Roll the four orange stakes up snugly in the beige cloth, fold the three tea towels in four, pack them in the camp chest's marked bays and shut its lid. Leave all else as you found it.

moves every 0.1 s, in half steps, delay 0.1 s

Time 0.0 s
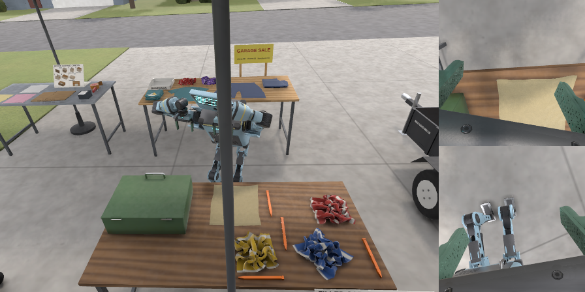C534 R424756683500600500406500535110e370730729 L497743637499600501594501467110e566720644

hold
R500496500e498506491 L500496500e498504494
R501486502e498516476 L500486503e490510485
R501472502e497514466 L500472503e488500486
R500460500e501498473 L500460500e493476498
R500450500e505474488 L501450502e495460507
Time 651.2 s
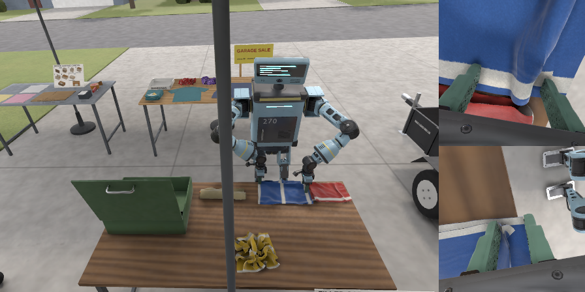C534 R555817598500600501505499600030e492720604 L629817581500600503505497600072e688716596

hold
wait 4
L502506499500500500500
hold
L501506502500500500500
L501508502
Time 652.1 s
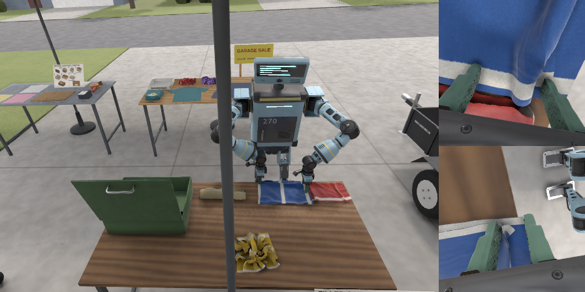C534 R555817598500600501505499600030e492720604 L629818580500600502505498600072e688716596

hold
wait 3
L501506502
L501506502500498500500
hold
hold
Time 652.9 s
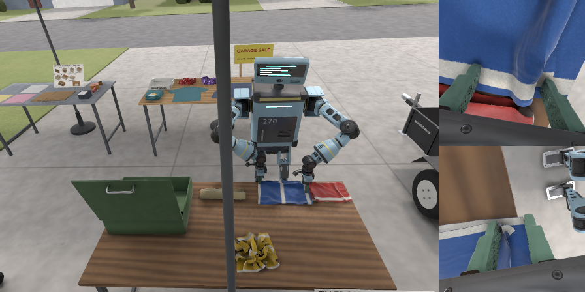C534 R555817598500600502505498600030e492720604 L629818580500600501505499600072e688716596

hold
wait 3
L502508496500500500536
L501506492
L501506486
L500506484
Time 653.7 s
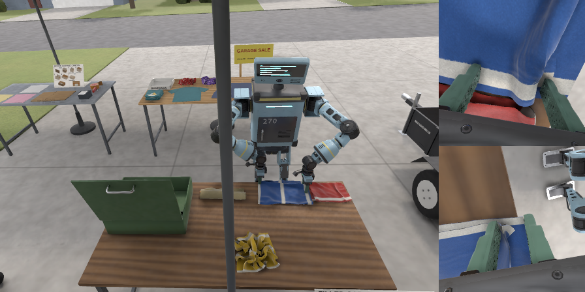C534 R555817598500600501505499600030e492720604 L629818579500600501505499600072e688716596

L501506486
L501506486
L502506487
hold
L500506500
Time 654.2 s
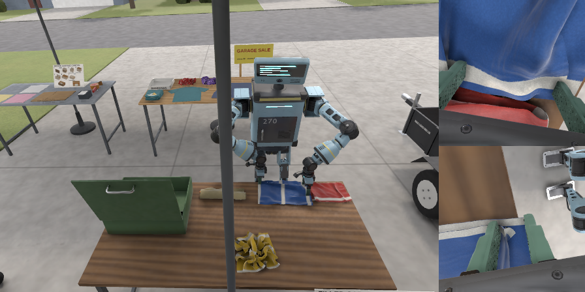C534 R555817598500600502505498600030e492720604 L629818576500600501505499600108e687717595

hold
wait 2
R499482498 L501488502
R499462496 L500468500
R504440486500500497500 L495442497501500504500
R509434479500500494500 L489434496501500507500
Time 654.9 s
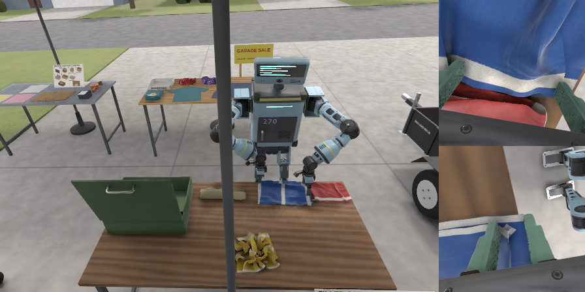C534 R555812597500600502505498600030e490715604 L629813576499600501505499600108e689713596

R508456485499500496500 L490456498
L497486500
L500500500
hold
R500496497500500497530 L497494500501500502460
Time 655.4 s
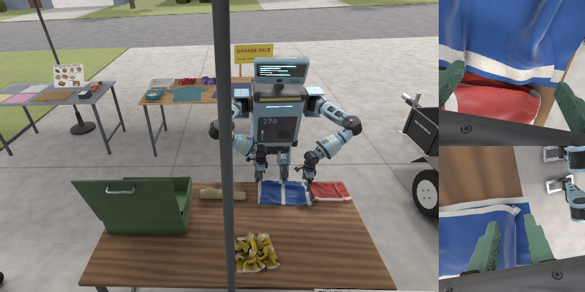C534 R556804595503600501505499600030e488712605 L627805575496600501505499600108e691710596

R510472478501500492500 L486468493501500507460
R522446458500500484500 L473442487499500514460
R527434448498500483500 L466430485500500518471e514468507
R527434448500500482500 L467432486501500520500
R527434448499500480500e493474504 L467432486500500518500
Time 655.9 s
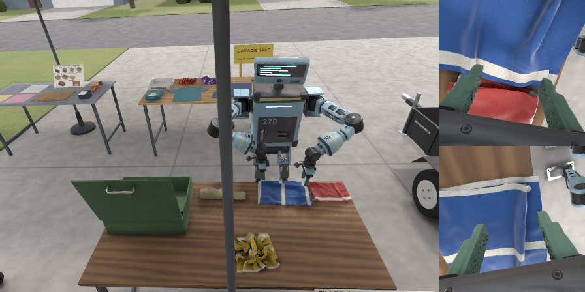C534 R560794587512599500505499600060e486708606 L622794573487599501505500600060e693705597

R527434448497500481500 L467432486502500517500
R528434447497500481500 L467432486502500517500
R527436448498500483500 L470436486500500518500
R520446459500500484500 L475448490500500516500
R515462471499500490500 L484462493502500511500
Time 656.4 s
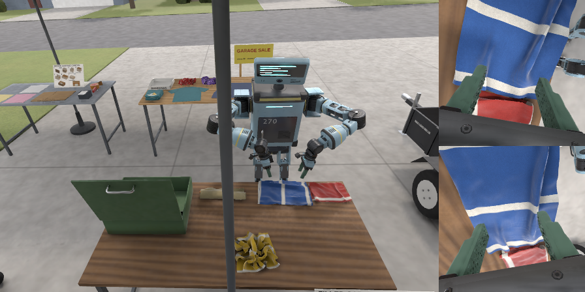C534 R567775572531595499505500600060e485702607 L613774569469595501505500600060e697700599

R508482485500500494500 L492480497
L496494498
R500500500
hold
L501502502500498500496
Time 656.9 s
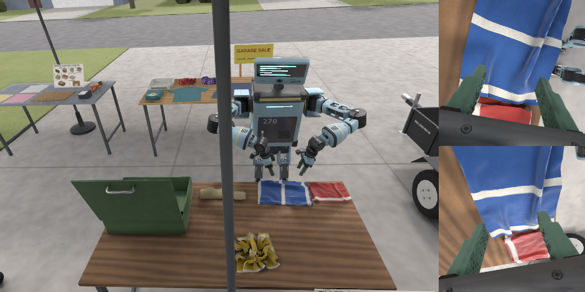C534 R569771569534594499505499600060e485702606 L611770568466594502505500600060e697700600

R502504496501508502500 L500504506502492499500
R503506492503516503500 L499506508503484497500
R504510486505524506500 L496508514505476493500e490486495
R504512483508530509500 L496510520506470492500e486482493
R504512483509534508500 L494512521508466491500
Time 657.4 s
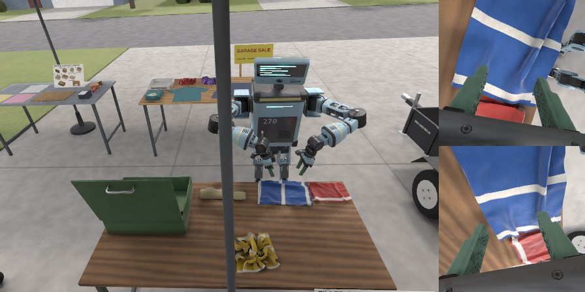C534 R569772567532595498516497599060e487702605 L611772570468595501494497600056e696698599

R504510480509534508500 L495512522509466492500
R506512482509534508500e531490487 L495512522508466491500
R506514482508534509500 L497510521508464491500
R506512482508534509500 L496510520506464492500
R505514485509534508500 L495514522508466493500
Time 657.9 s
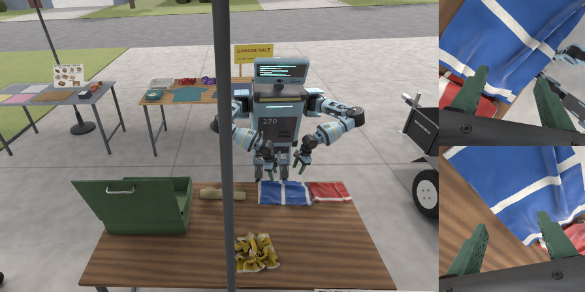C534 R571775562524597497546492588060e495700602 L610775576477597499462492592056e692695597

R507512484509534508500 L493514522509466492500
R508514485508534509500 L491514521508466491500
R513518484507534508500 L488518520506466492500
R515522484505534506500 L486522520505468493500e471500488
R518526484502536506500 L484524519503468495500e466502487
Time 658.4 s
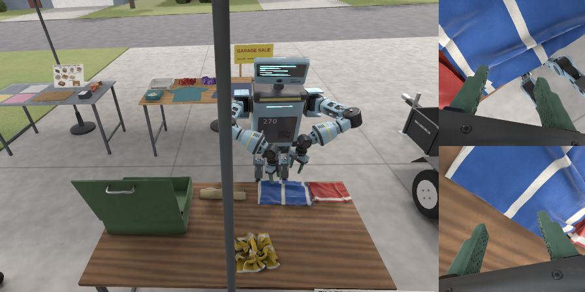C534 R573780557515599498575490565060e505702597 L607779582485599500432490572056e684696594

R521526485500536506500 L480526517502468493500
R524528485500536506500 L479528518502468493500
R525530486500536506500 L477530517502468493500
R525530486500536506500 L477530517502468493500
R525530486501534504500 L476530515500470494500
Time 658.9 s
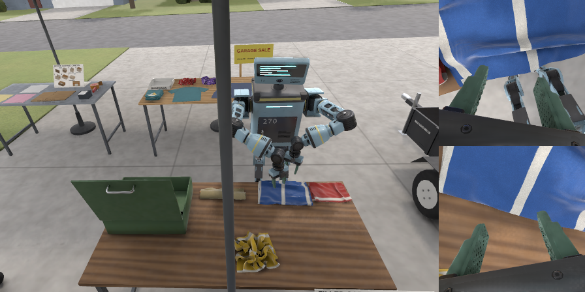C534 R579787553508600495593494536060e516705595 L602787587492600499413493548056e674699591

R525530486501536504500 L477530517502468496500
R525530486501536507500 L477530517502468496500
R527528485501536507500 L477528517502470493500e457516492
R525528486501534504500 L479528515502470493500e458516494
R518524490500528503500 L483524514502474496500
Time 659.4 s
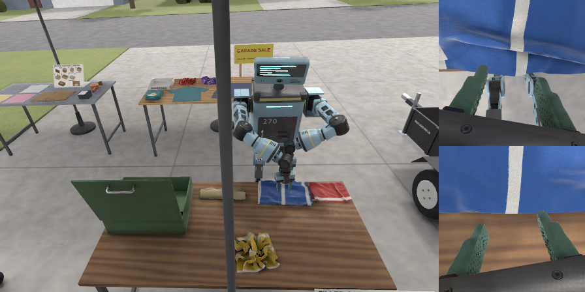C534 R586796550501600495600499503060e530711594 L596795592498600499402498521056e663704588

R513516494500520503500 L488516510500482497500
R507508496500510503500 L491508505500492497500
hold
L500500500
hold
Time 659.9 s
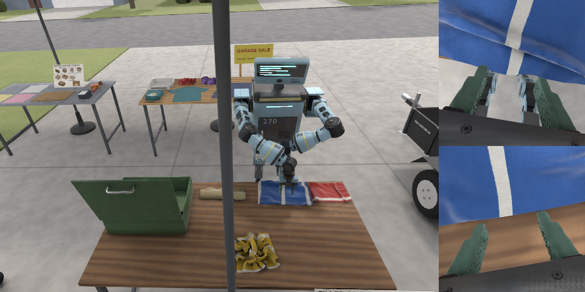C534 R589799548499600495600501490060e534713594 L593798594501600500400501510056e660706588

hold
hold
R501532502 L500532500500502500500
R503566503 L500566503500504503500
R504582505 L500582506501504502500
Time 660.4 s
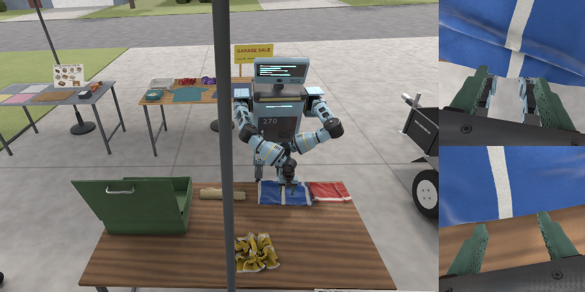C534 R589803549499600495600501491060e535715595 L593803594501600500401501511056e660708588

R502570499 L501570502500504500500
R501544502 L501542502498504501500e490522503
R500516503 L501516502
hold
hold
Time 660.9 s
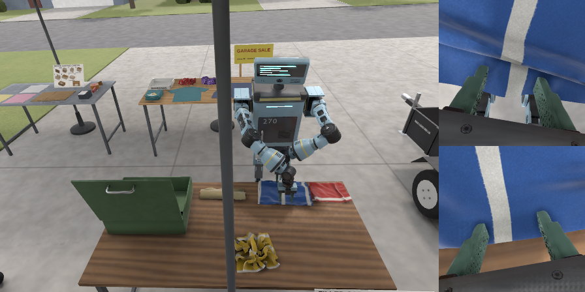C534 R589815549499600495600501491060e539725597 L594815594499600500401499514056e657717589

hold
hold
R500500500 L500502500
R500506500 L500506500
R500510500 L500508500
R500510500 L500508500
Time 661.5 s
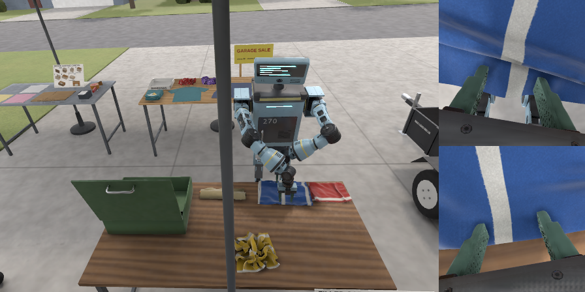C534 R589816549499600495600501491060e539726597 L594816594499600500401500514056e657718589

R502508499 L500508500
R500508500 L500510500
R500506500 L499508498
R500504500
R500500500 L500500500
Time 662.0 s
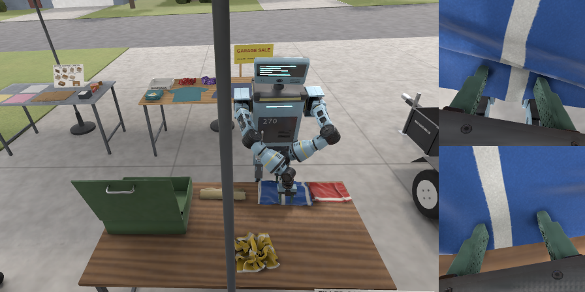C534 R589818549499600495600501491060e540727598 L593818594499600500401499514056e657719589

hold
R500500500
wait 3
L500502500
R500504500 L500504500
R500506500 L500506500
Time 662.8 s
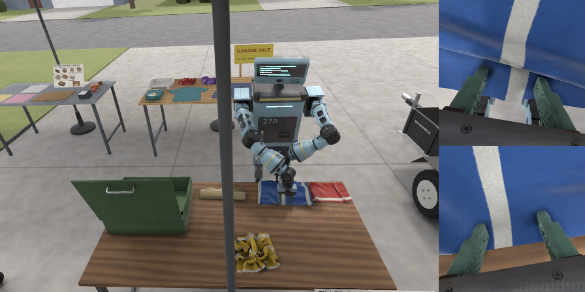C534 R589818549499600495600501491060e540727598 L593818594499600500401499514056e657719589

R500508500 L500508500
R500510500
hold
R500508500
hold
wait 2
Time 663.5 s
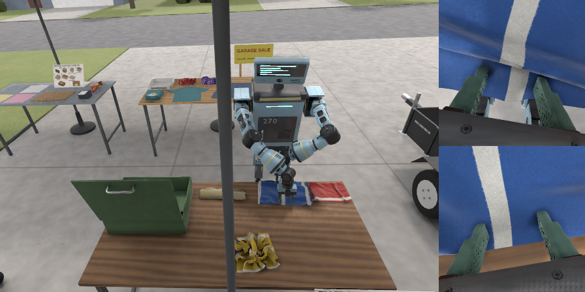C534 R589818549499600495600501491060e540727598 L593818594499600500401499514056e657720589

R500506500499500498500 L500506500
L500506500500500500500
L500504500
R500504500
L500506500
R500506500
hold
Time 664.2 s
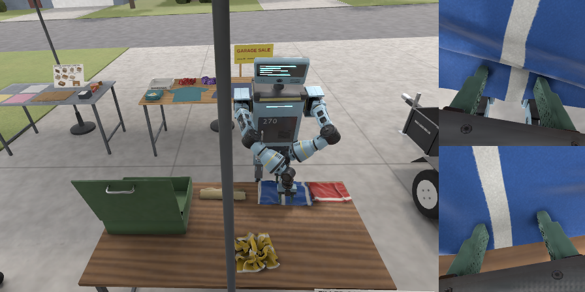C534 R589818549499600495600500491060e540727598 L593818594499600500401499514056e657720589

hold
hold
L500506500501500502500
R500508500501500502500
L500508500
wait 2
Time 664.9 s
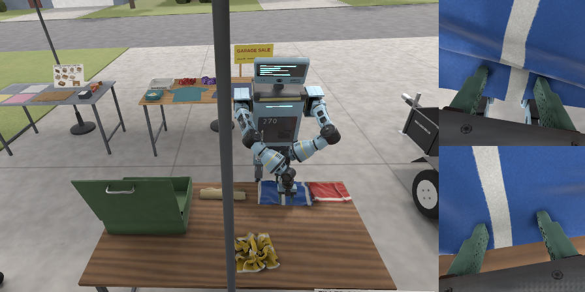C534 R589818549499600495600501491060e540727598 L593818594499600500401499513056e657720589

hold
hold
R500508500500502500497 L500508500500500500497
hold
R500506500 L500506500500500503497
R500506500500500500497
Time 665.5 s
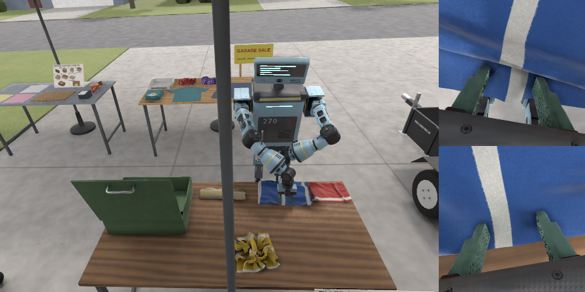C534 R589818549499600495599501490057e540727598 L593818594499600500401499513050e657720589

L500508500500500500497
R497508500500500500497
L500506500500500500497
R498506501500500500497
R500508500 L500506500501500502497
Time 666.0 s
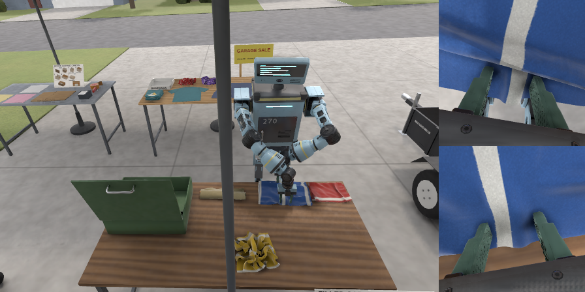C534 R589818549499600495600501490049e540727598 L593818594499600500401499513045e657720589

R500508500500500500497 L500508500
L500508500500500500497
R497508500500500500497
L501508502498500501497
R500508500500500500497
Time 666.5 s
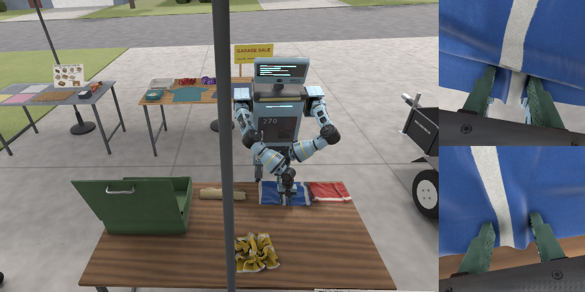C534 R589818549499600495600500490043e540727598 L593818594499600500401499513037e657720589

L501508502500500500497
R500508500500500500497
L500506500501500502497
R498508501500500500497
L501508502500500500497
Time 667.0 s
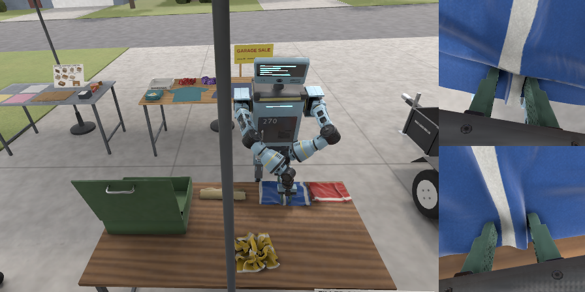C534 R589818549499600495600501490036e540727598 L593818594498600500401498513032e657720589

R498506501500500500497
L500508500500500500497
R500508500500500500497
L501506502501500502497
R500508500501500502497
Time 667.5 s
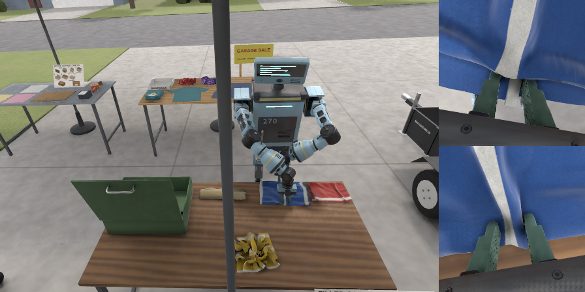C534 R589818549499600495600500490030e540727598 L593818594498600500401498513024e657720589

L500508500500500500497
R498508501500500500497
L500508500500500500497
R497508500500500500497
L501508502500500500497
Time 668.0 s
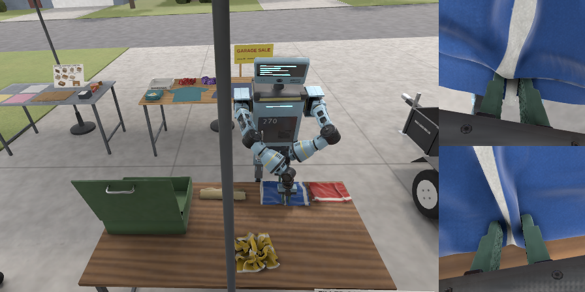C534 R589818549499600495600501490022e540727598 L593818594498600500401498513018e657720589

R497508500500500500497
L503508500501500502497
R500508500500500500497
L501506502502500499497
R500508500500500500497
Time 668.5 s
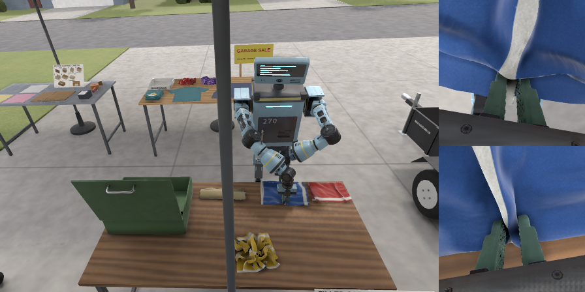C534 R589818549499600495600500490017e540727598 L593818594498600500401498513012e658720589

L500508500500500500500
R498508501500500500497
hold
R497508500501500502497
hold
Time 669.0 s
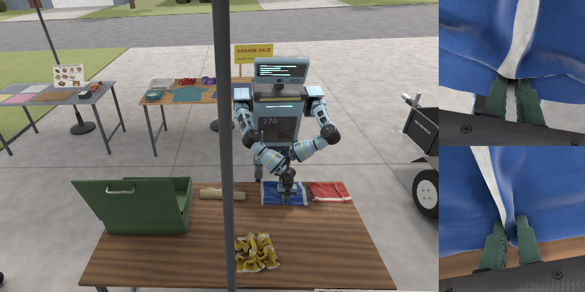C534 R589818549499600495600500490013e540727598 L593818594498600500401498513012e657720589

hold
hold
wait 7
R497508500500500500495 L500506500500500500495
hold
hold
